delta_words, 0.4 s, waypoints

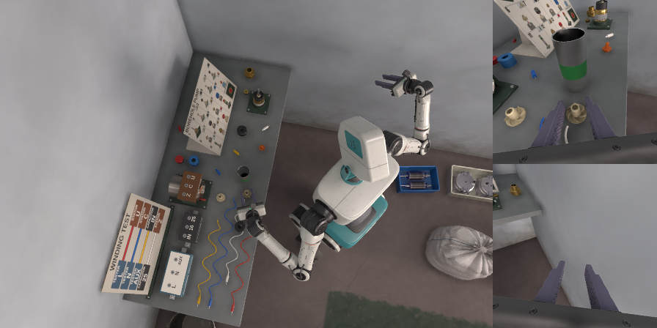R 604 1747 944, -47 68 56, 76 0 65, 41. L -80 1881 401, -18 62 77, 97 0 22, 42. Base. Camera 1912, -4 96 28, 100 4 0

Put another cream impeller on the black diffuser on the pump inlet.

R tipaway 0 L close 28 B500500500
